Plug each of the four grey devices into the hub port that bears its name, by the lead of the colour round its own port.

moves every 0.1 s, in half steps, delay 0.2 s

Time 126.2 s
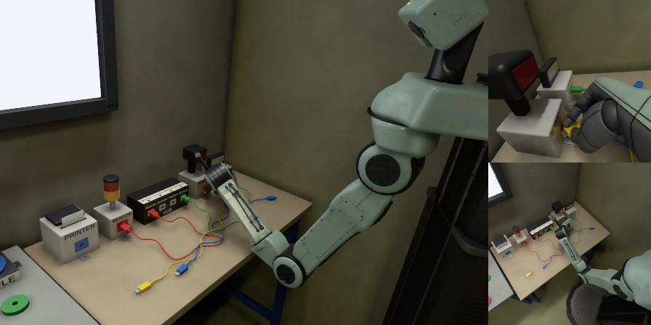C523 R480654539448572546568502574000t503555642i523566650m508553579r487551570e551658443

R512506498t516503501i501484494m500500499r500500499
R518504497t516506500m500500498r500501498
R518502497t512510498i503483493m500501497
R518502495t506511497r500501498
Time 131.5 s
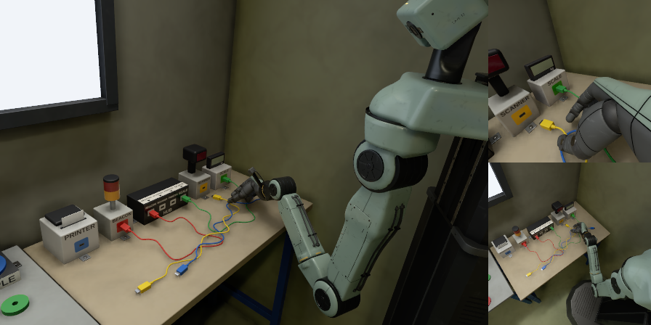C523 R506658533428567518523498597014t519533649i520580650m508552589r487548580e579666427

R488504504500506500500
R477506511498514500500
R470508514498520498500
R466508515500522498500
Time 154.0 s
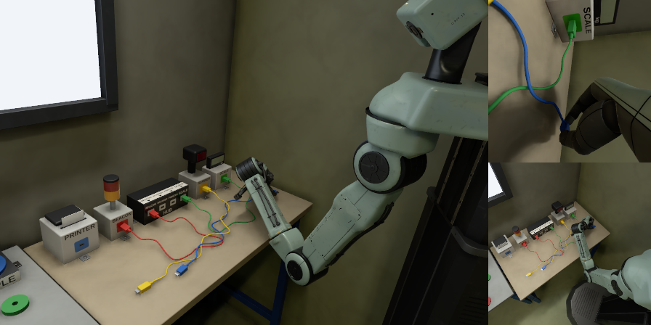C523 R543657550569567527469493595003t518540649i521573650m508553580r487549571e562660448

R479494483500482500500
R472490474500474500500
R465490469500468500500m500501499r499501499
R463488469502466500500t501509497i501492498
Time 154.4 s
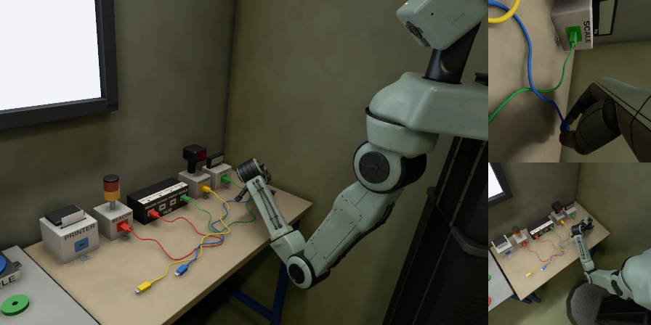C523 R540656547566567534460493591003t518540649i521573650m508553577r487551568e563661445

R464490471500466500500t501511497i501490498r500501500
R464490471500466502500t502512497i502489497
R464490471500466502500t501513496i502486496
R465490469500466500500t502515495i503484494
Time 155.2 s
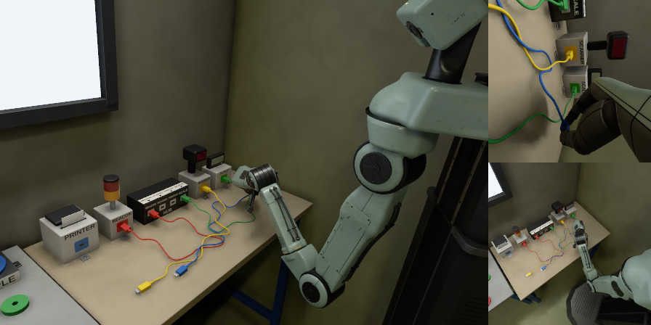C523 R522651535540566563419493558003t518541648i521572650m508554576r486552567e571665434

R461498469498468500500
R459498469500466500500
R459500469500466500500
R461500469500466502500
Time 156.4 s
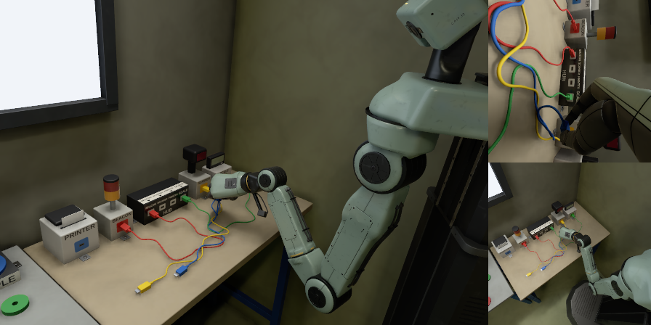C523 R492649515482566573402492484003t518541648i521572650m508554576r486552567e574666430

R460500473498466500500
R458498474500466500500
R458498474500466500500
R460498471498464500500
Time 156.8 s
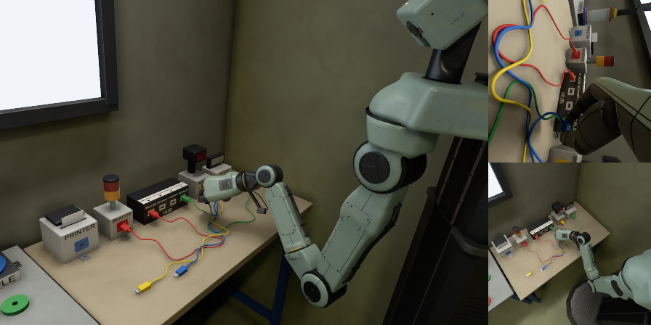C523 R483649508464566566409492459003t518541648i521572650m508554576r486552567e572665434

R460500475498466500500
R462502485500470502500
R465508497500472502500
R471514508498476500500
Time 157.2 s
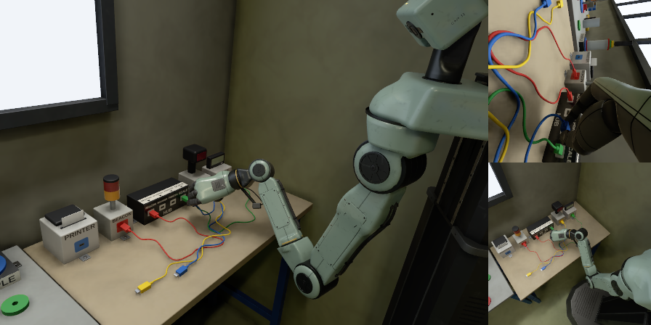C523 R473649502448566555423492437003t518541648i521572650m508554576r486552567e567663440

R472518516498478500500
R475518520500482500500
R479516519500484500500
R488510512t503511497i502489497
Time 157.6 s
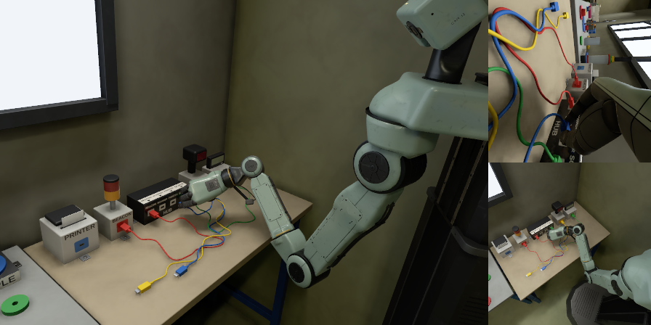C523 R465652503439565544436492424003t518541648i521572650m508554576r486552567e563661446

Rt502507498i501494498
hold
Ri501493498
hold
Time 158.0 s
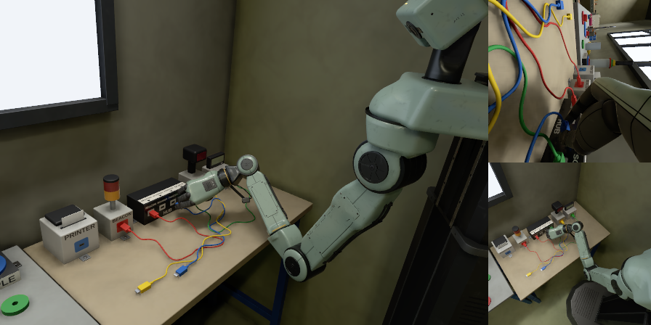C523 R463654505436565541440492420003t518541648i521573650m508554576r486552567e560659450

R494500503498504502500
R491498505496508503500
R491498505498508502500
R493500505
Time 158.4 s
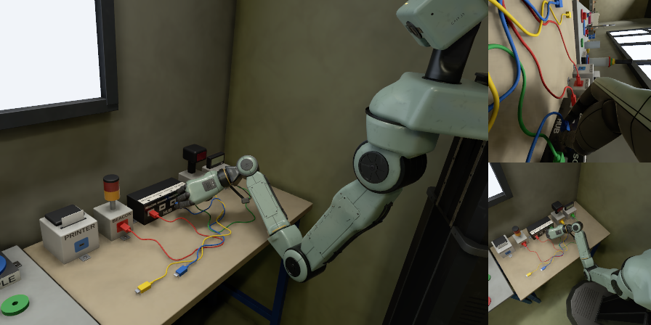C523 R462654506437565542439490422004t518541648i521573650m508554576r486552567e560659450

R495500505
hold
R496500503
R494502503
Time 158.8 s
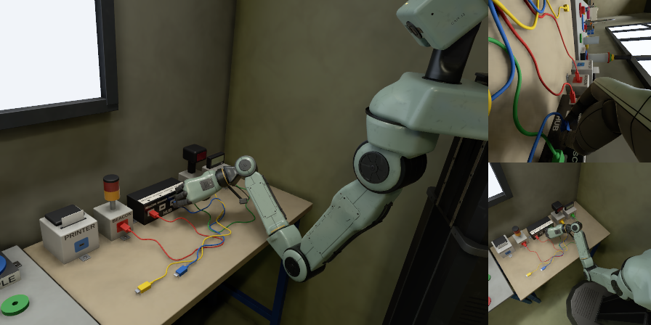C523 R461654507437565543437490423004t518541648i521573650m508554576r486552567e560659450

R495502505i501491497
R495502505t501509498i501489497
R495500505500500500500t501511497i502488496
Rt500513496i502486496
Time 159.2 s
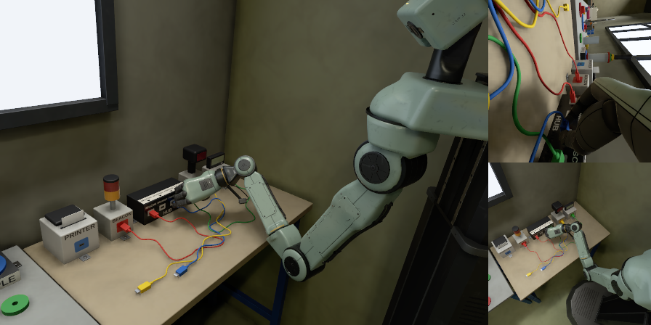C523 R460654507437565543437490423003t519541648i521573650m508554576r486552567e559659450

Rt500515496i502485495
R497502505t500516495i502483494
hold
R502502500i503483494
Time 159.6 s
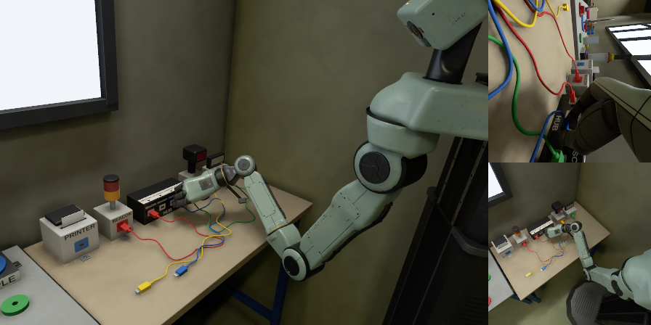C523 R460654507437565543437490423003t520541648i521573650m508554576r486552567e559658450

R507500495
R507500495
Rt502511497i502488496
Rt502506498i501493498
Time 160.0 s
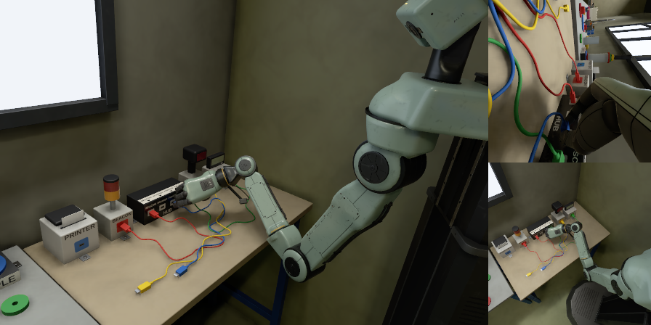C523 R461654507437565543437490423003t517541648i521572650m508554576r486552567e560659450

hold
hold
R500500502502498502500
R498502502503496504500
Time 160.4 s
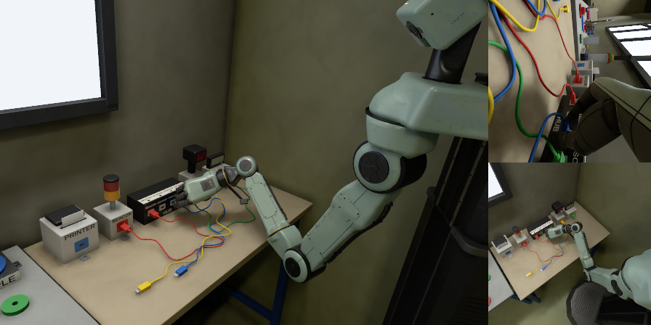C523 R461654506437565543437490423004t517540648i522572650m508554576r486552567e560659449

R499502504505492505500
R499502506505490507500
R499500504505488507500
R497500505505488505500t502508498i501492498
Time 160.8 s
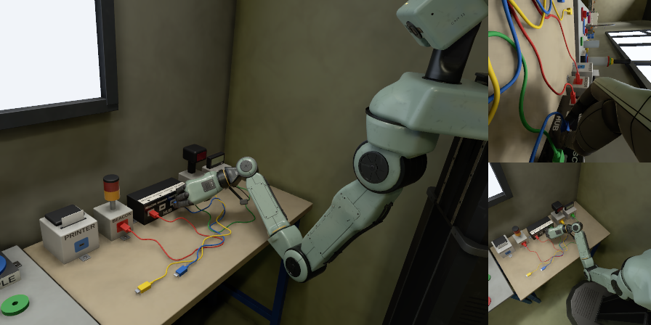C523 R461654507433562542441490420004t518540648i522572650m508554576r486552567e560659450

R497502507505492503500t501510497i501491497
R497502507503494504500t501512497i502489496
Rt501513497i502486496
R495502505t500514496i502485495
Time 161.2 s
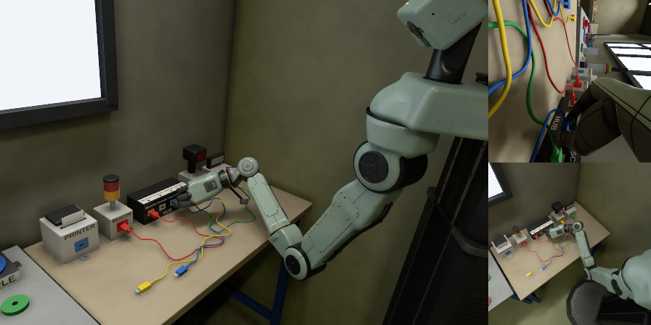C523 R461654508428558539447490416003t519541648i522573650m508554576r486552567e561659451

Rt500516495i502483494
Ri502482494
hold
R493504505i503483494
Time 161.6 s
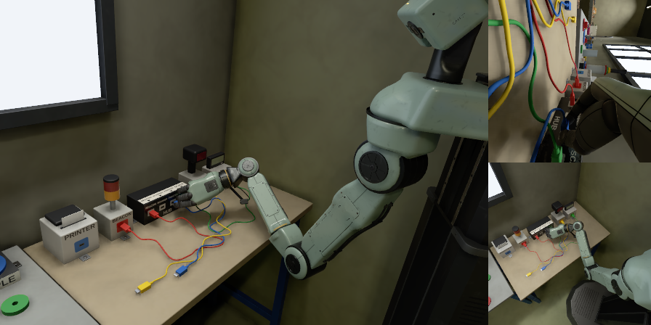C523 R461654508427557538448490415003t519542648i522573650m508554576r486552567e561658452

R491504505
R489504508
R489506508
hold
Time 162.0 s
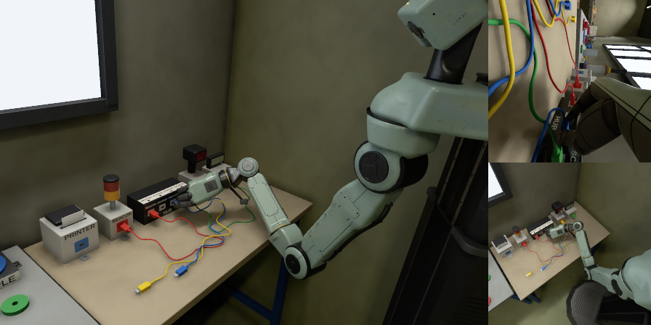C523 R461654508427557538448490415002t519542648i522573650m508554576r486552567e561658452

R489504508
hold
Rt499514496
R493504505
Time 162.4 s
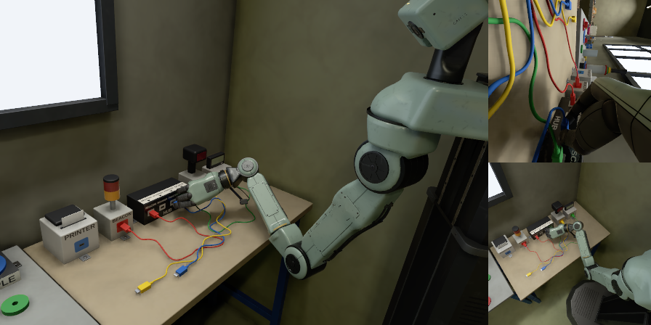C523 R460654508427557538448490415002t519542648i522573650m508554576r486552567e561658452

hold
hold
R491504507
R489504510500498500500
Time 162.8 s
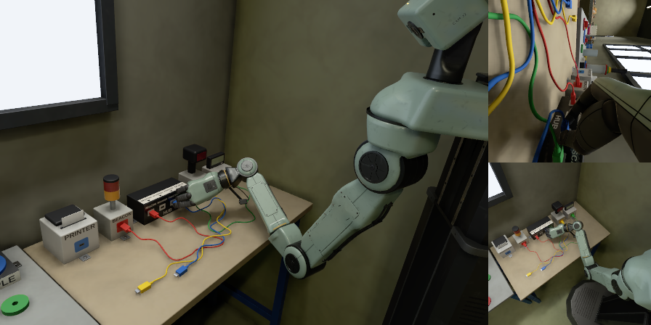C523 R460654508427557538448490415003t518541648i522572649m508554576r486552567e560658452

R489504510
R487504510
R487504510
Rt502516495
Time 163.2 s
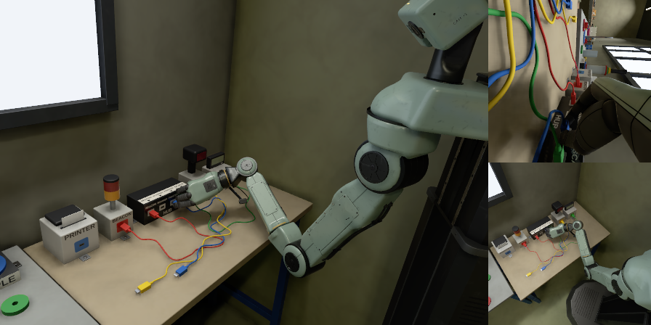C523 R460655509427557537449490414003t518541648i522572649m508554576r486552567e560658453

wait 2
R487504508t502517495i502483495
R485504506i502483494
Rt503518494i502483495
R485506508i502483494
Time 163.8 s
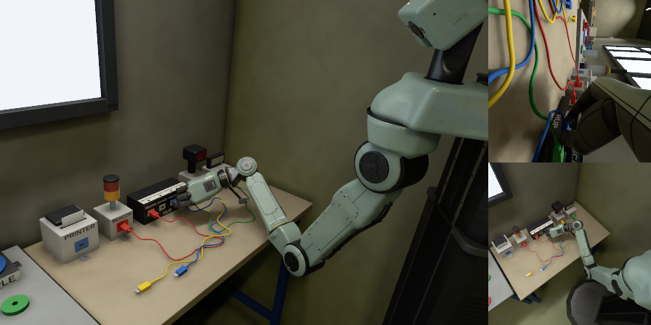C523 R460654509427557537449490414003t519541648i522572649m508554576r486552567e560658453

R485506510
R485508510
Rt500515495
Rt501516495
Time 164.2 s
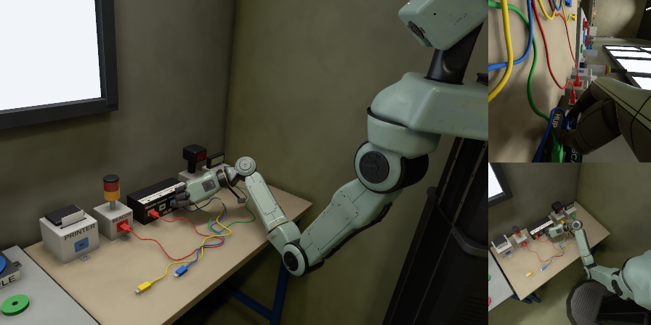C523 R459654509427557537449490414002t520543648i522574650m508554576r486552567e559657454

hold
R487508510
Rt501512496i502486496
R491506507t500504499i500495499
R493504505t500499500i499500500
R496502503i500501500
R498500500t500499500
R500500498t500499500
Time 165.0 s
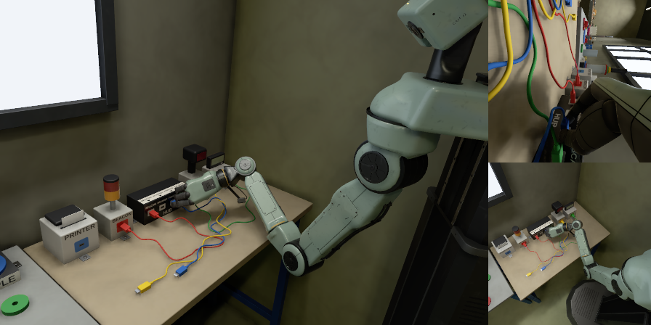C523 R459654509427557537449490415003t521542648i521576650m508554576r486552567e559657454

Rt500496500i500502499
Rt499496500i499503499
Rt499495500
R502498500t500496500i500501500
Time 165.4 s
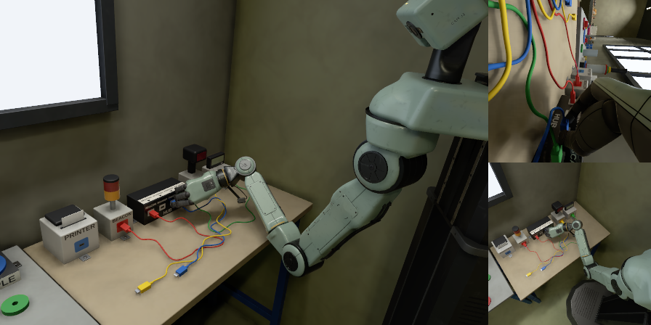C523 R459654509427557537449490415006t521540648i522577650m508554576r486552567e559657453

R513480492i500499500
R523462480496502499500
R526462470487508496500t500498501m500499506r500498505
R521472465477512495500i499501501m500499507r500497508
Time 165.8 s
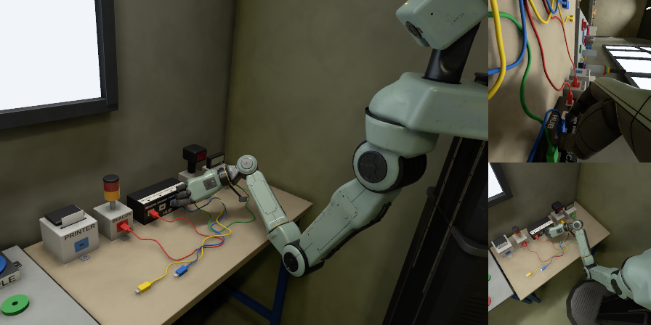C523 R461651508427557537449490415011t520536648i522578649m508554576r486552567e560658453

R515484465471516496500t499498501m500500507r500497508
R512492468469518494500m500501505r500499506
R510492468467518495500m500501504r500500504
R512492468467518495500r500500503
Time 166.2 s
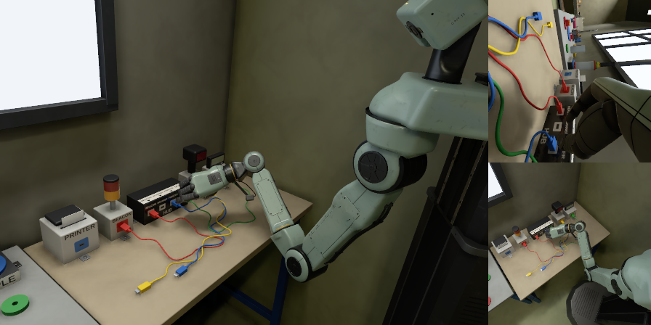C523 R465646500433566533439477424013t520534649i521579650m508553583r487548576e562659450

R512494470469518494500m500500502
R512496470469518494500m500500502r500500501
R512498468469518492500
R510498470469518492500m500499502
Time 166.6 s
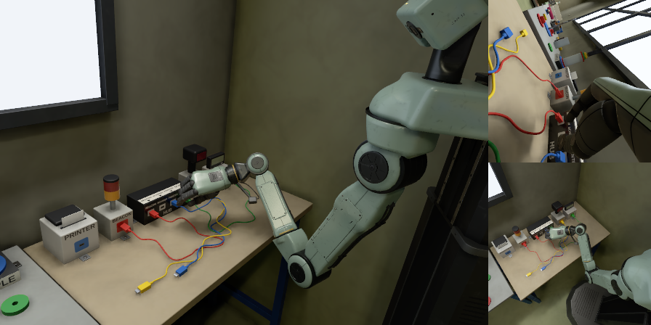C523 R468645493441577525428463441014t519533649i521579650m508554586r487548579e563661446

R510498470469518494500
R512502470469518494500
R512504470469518494500m500500501
R510504472469518494500m500500501
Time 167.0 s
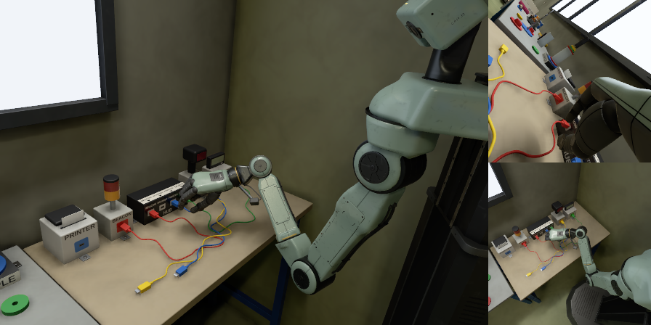C523 R471645485448584513419455462013t519533649i521579650m508553589r487548579e566662442

R510506472467518495500
R510506470467518495500
R512506470469518494500
R512506472469518494500
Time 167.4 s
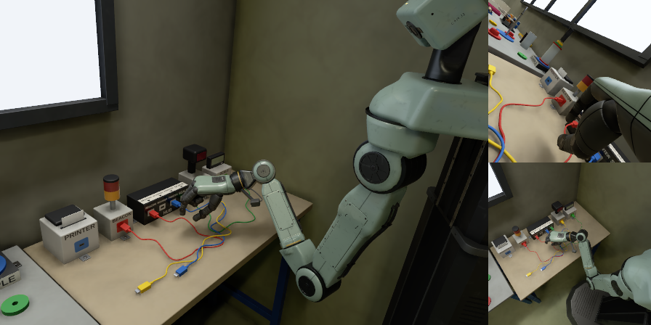C523 R474646478452588498413452486013t519533649i521579650m508553590r487548579e569664438

R510506472469518494500
R510506472469518492500
R512506470469518492500
R512508470469518494500
